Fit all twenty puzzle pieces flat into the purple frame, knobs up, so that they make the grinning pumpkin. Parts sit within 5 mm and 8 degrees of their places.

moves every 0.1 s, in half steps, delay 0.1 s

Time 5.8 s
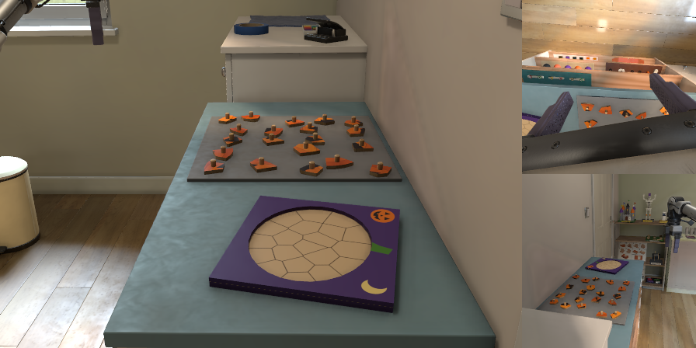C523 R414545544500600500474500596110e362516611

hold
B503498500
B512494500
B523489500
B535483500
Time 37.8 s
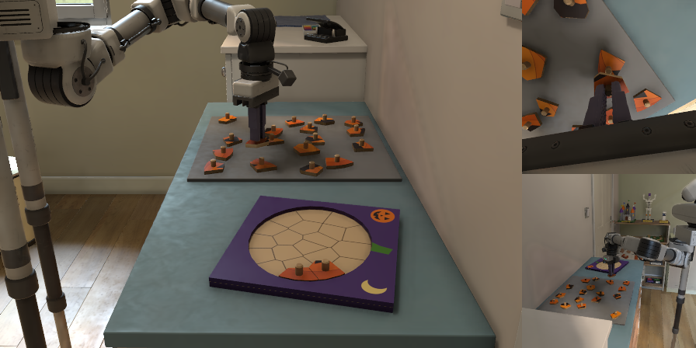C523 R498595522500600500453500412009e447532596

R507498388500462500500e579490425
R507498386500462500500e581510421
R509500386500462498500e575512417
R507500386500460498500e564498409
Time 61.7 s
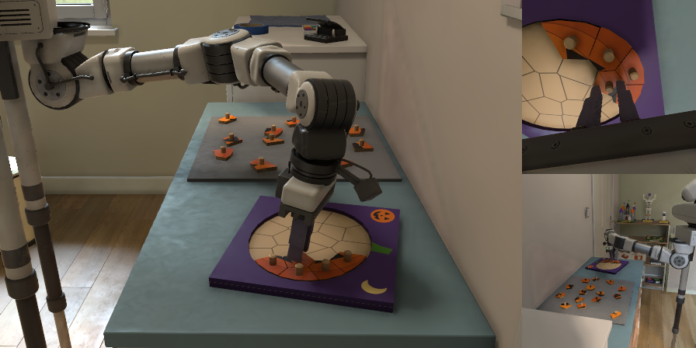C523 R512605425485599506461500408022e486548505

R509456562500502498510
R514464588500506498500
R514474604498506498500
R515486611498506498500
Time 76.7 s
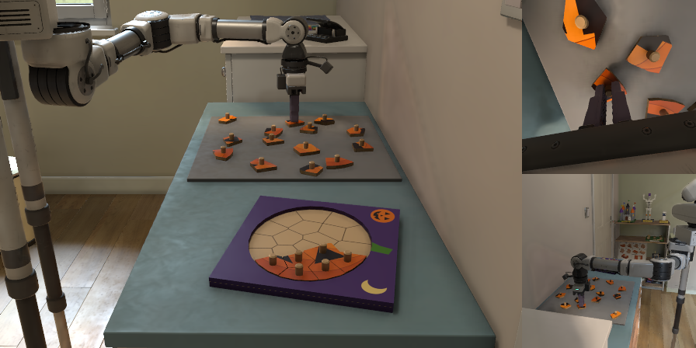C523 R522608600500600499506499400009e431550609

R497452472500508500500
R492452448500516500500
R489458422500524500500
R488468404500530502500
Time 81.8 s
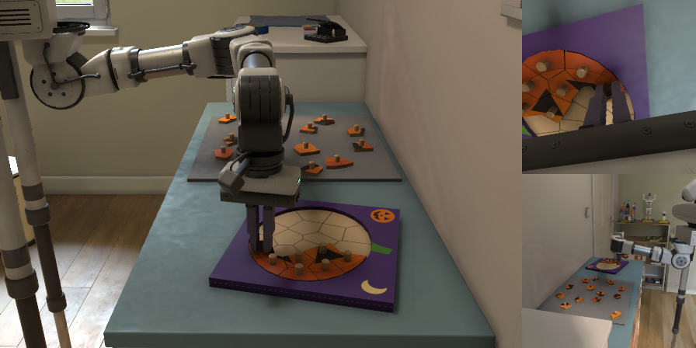C523 R499608432499600500403499524013e488548522

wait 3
R500500500
hold
hold
R500482502
R502464510500498500500e498488508
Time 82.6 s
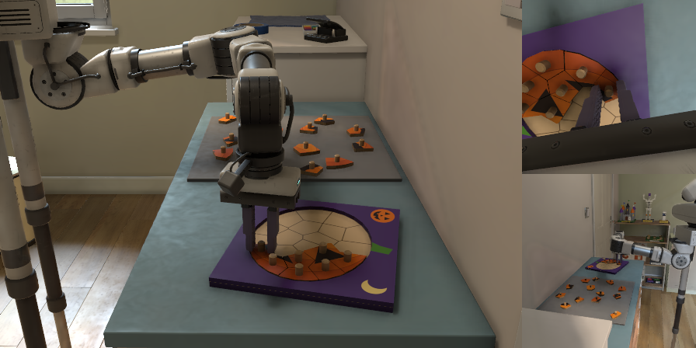C523 R499608432499600500403499524022e488548522

R509454532500494500500e497482530
R518456555500490500509e496480550
R525462579500482500500e493480572
R530472597500476500500
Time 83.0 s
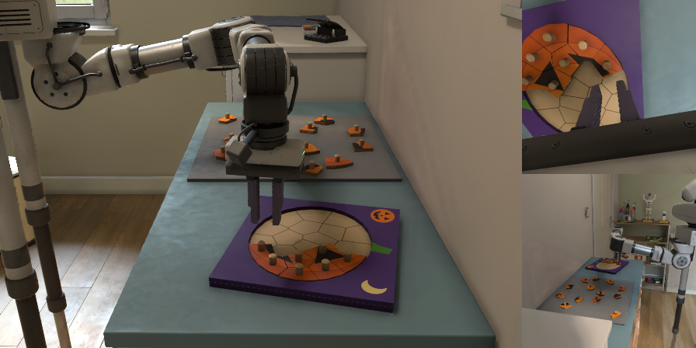C523 R502599440500600500402500519024e488545528

R534484605500474500500
R534494607502476500500
R532500607502476500500
R532500607500474500500
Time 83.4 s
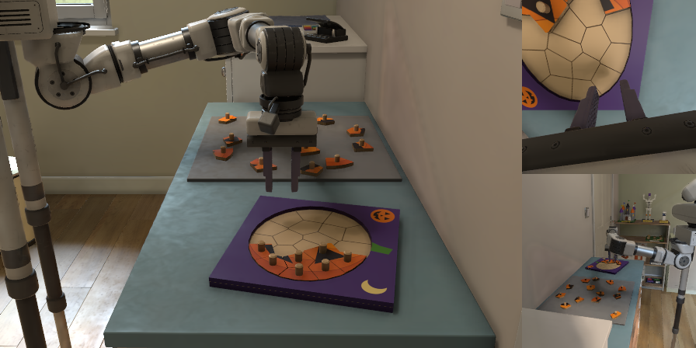C523 R509596463500600500400500501031e485542547

R534500607500474502500
R534500607500476502500
R534500605500476500500
R534502605500474500500
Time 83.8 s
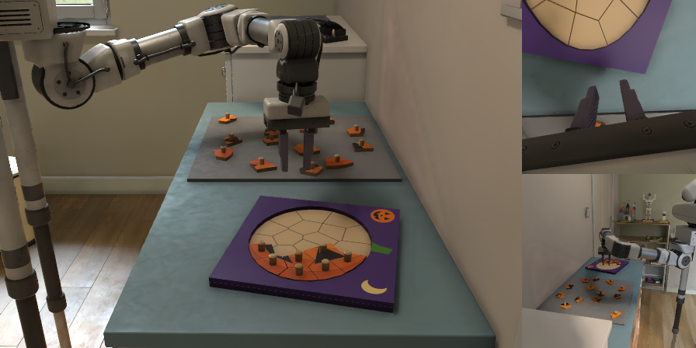C523 R516596485499600499402499482031e478542565

R534506605502474500500
R532512605502476500500
R530518591500484500500
R523522573500490500500
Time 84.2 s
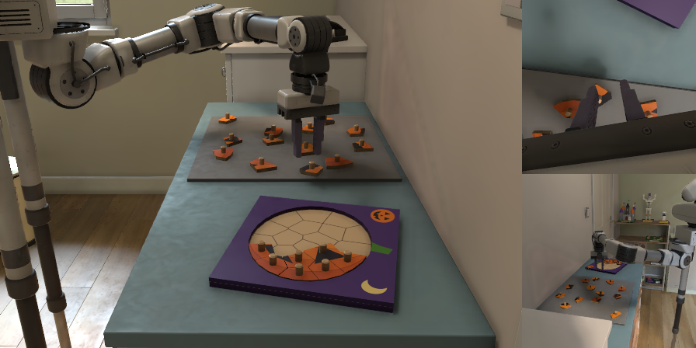C523 R523597508499600500406499465031e470543578

R514522547
R507520526
R504514510
hold
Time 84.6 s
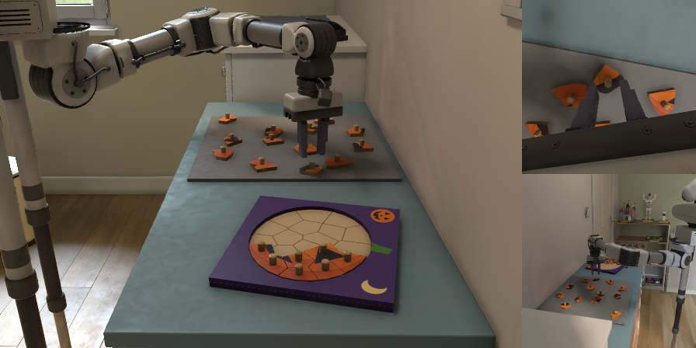C523 R526602517499600500407499462031e466546584

hold
hold
hold
R500512500
R500526500e500518504
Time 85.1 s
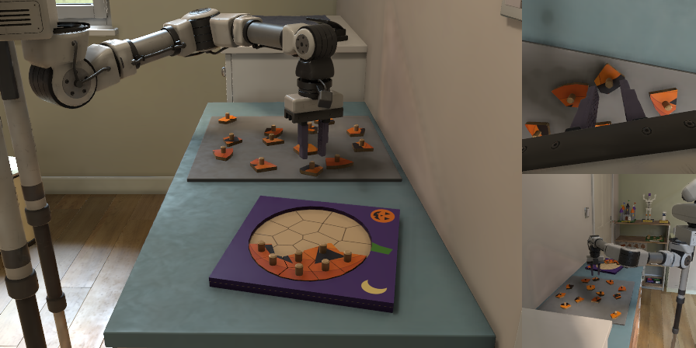C523 R526602517500600500407499462031e466546584

R500528500e500520504
R500522500e500518504
R498512500e500508502
hold
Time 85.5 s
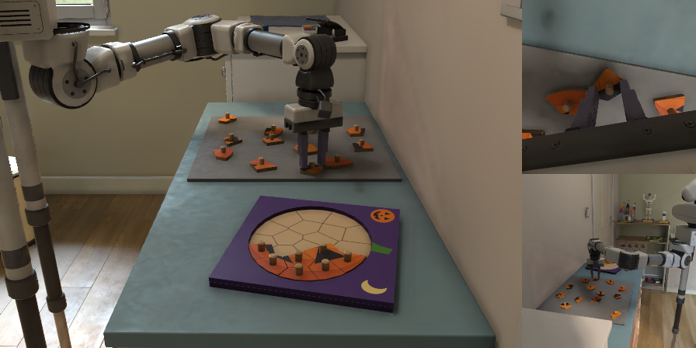C523 R526608517500600500407499462031e466550584

hold
R500500500500500500469
hold
R500502500
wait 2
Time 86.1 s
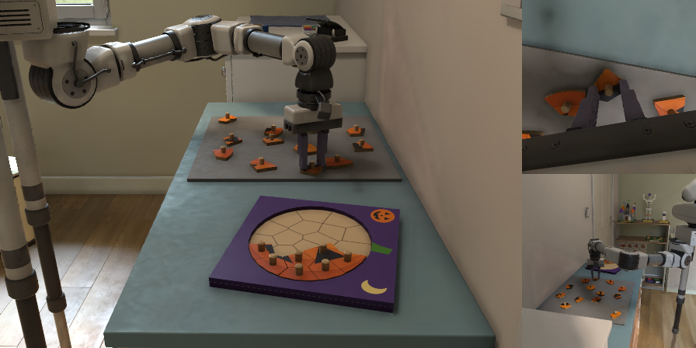C523 R526608517500600500407499462023e466550585

hold
hold
hold
R500482498
R500466492
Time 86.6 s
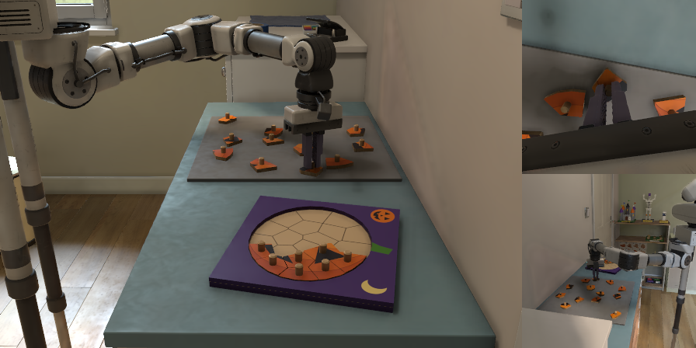C523 R526608517500600500407499462009e466550585

R495454472500494500500
R490452448500486500500
R485458425500476500500
R482468409500470500500
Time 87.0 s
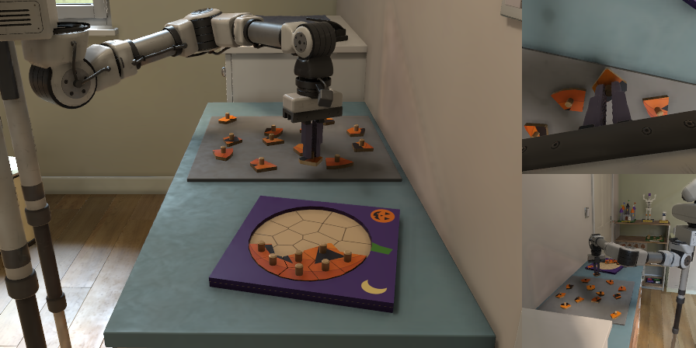C523 R525600511500600500409499458009e468545581

R480482401500466500500
R480492397500466500500
R478498397500466500500
R478498397500468500500
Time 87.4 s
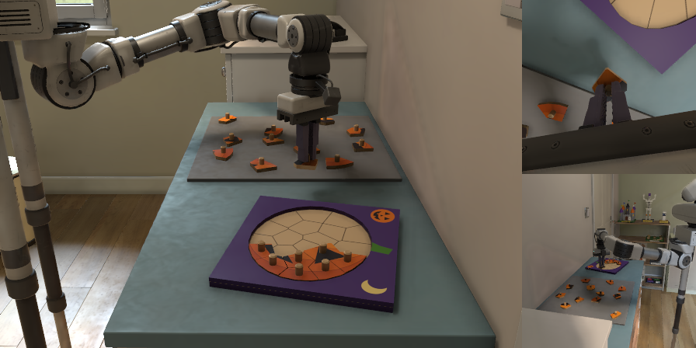C523 R521595490499600500422500438009e476540568

R478500397500468498500
R480500397498466498500
R480500397498466500500
R480502397500466500500
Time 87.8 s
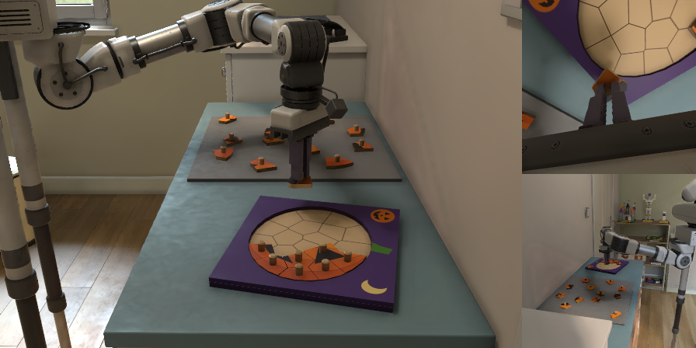C523 R516595468500600500439500421009e482538552

R478508397500466500500
R478512401500468500500
R482522413498472500500
R485528425498476500500
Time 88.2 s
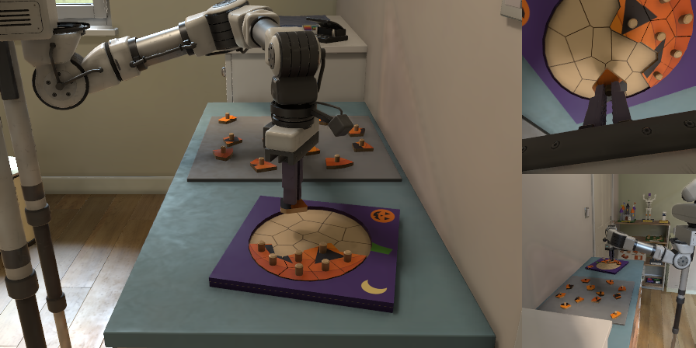C523 R511596447499600501461500408009e486537533

R490532448500482500500
R495530468500490498500
R497524486
R498516494500498500500
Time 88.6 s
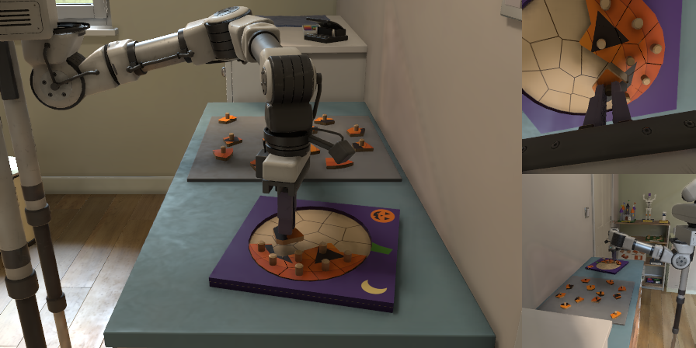C523 R509603435499600500474500404009e487540522

hold
hold
hold
hold
R500502500
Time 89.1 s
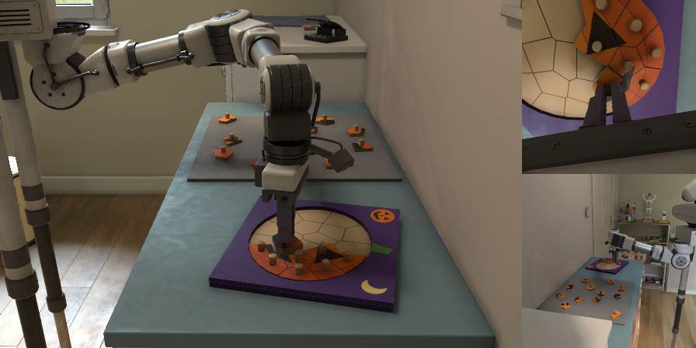C523 R509605434499600500475500403009e487541521

R500504502
R500508502498502500500
R500510502
R500512500
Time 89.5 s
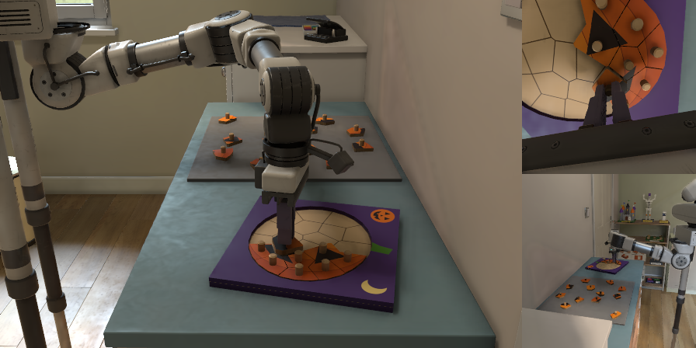C523 R509606434499600500474499404009e487542522

R500510500
R500510500
hold
hold
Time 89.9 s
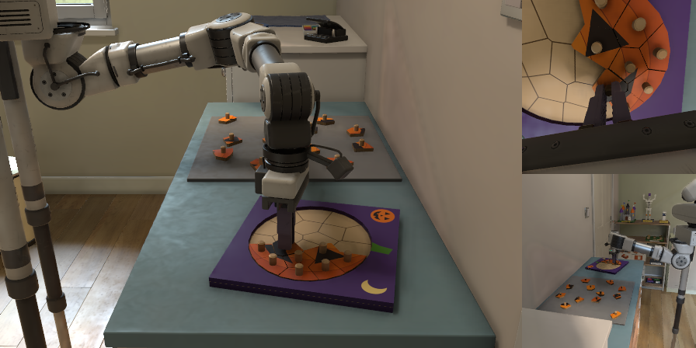C523 R509608434499600499474499404009e487543522

R500502500500500500513
hold
hold
hold
hold
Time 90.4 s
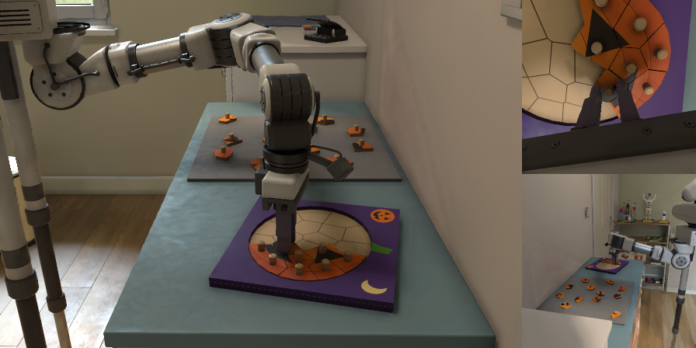C523 R509608434499600500474499404022e487543522

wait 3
R500482502
R500464510
R505452534500510500500
R508454560500520500509
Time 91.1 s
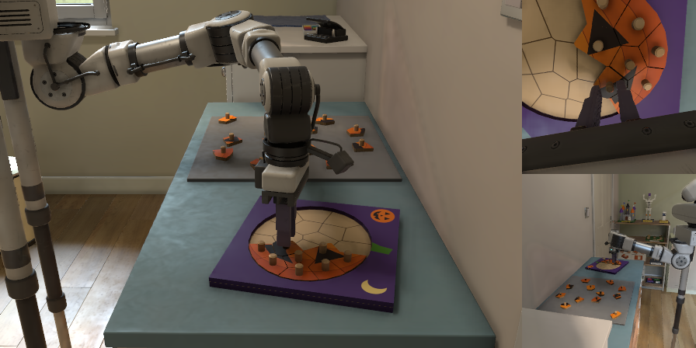C523 R509605435499600500474499404022e487541523

R512464586500532500500
R514476604502542500500
R517488611502546502500
R517494613500548502500e480512601
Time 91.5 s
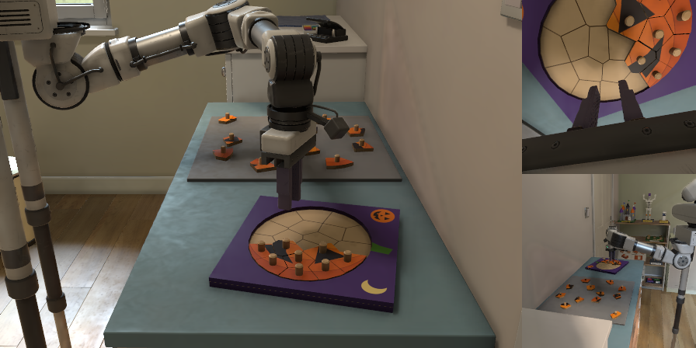C523 R511597452500600500453500412031e485537539

R517500613500548500500e476518599
R517500613500548500500
R517500613502546500500
R517500613502546500500
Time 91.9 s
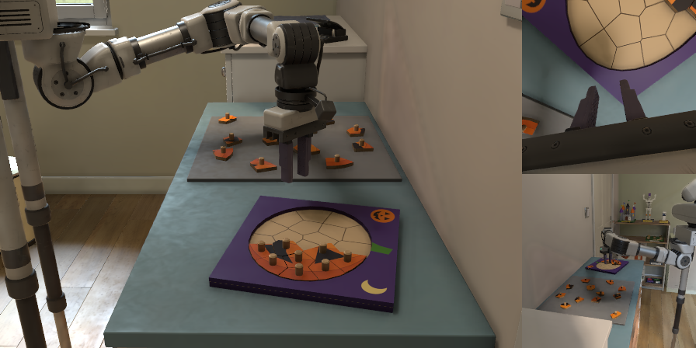C523 R515596476500600499425499433031e480540560

R517500611500548500500
R517500611500548502500
R517502613500548502500
R517502613500548500500
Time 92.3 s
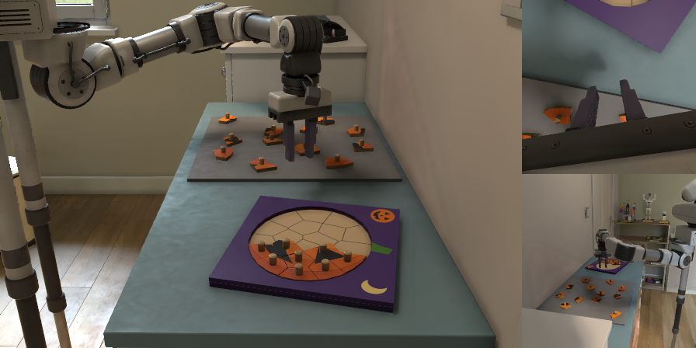C523 R519596500500600499407499463031e471543577

R517500613500548500500
R515500611502546500500
R517506611502546500500
R516510609500546500500
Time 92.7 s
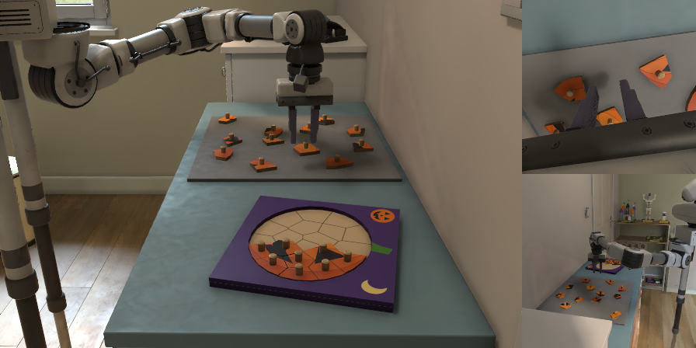C523 R522596524500600499400500497031e460546590

R514518598500534500500
R511522580500520500500
R508524550
R503522526
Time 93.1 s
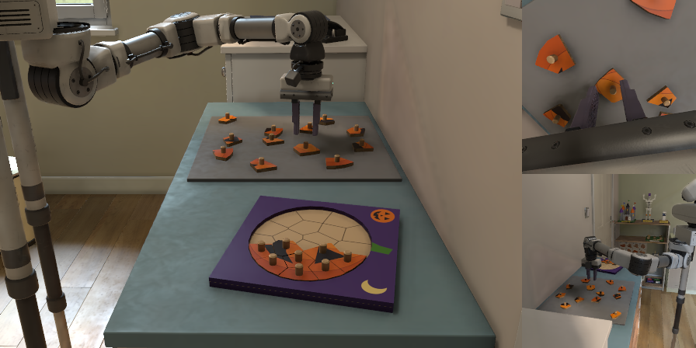C523 R525599545500600499402500521031e452550598

R500512510
hold
hold
R500514498
